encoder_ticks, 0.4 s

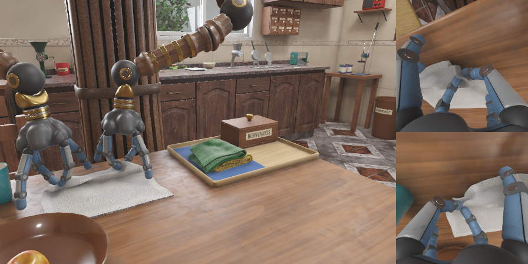R joints 93 51 -142 105 32 -55 2, 390 -305 29, 12 11 -99, 72 67 16, 1, tips 0 -12 175, 116 0 177, -1 9 174, -116 0 177. L joints 16 44 -123 91 32 -61 40, 362 -127 28, 8 -15 -99, -45 87 -17, 4, tips 0 13 176, 116 0 177, 1 -11 174, -116 0 177. Torso joints 609. Base. Camera 1169 -297 389, -83 46 -30, 48 87 0
3111,2632,434,3238,2409,1426,2075,1,0,-12,175,116,0,177,-1,9,174,-116,0,177,2229,2548,651,3080,2413,1355,2501,4,0,13,176,116,0,177,1,-11,174,-116,0,177,609,0,0,2048

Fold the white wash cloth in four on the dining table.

3100,2627,436,3223,2415,1426,2068,4,0,-16,177,137,0,165,0,14,177,-132,0,168,2215,2561,641,3070,2429,1377,2472,5,0,16,177,133,0,168,0,-15,176,-136,0,166,609,0,0,2048
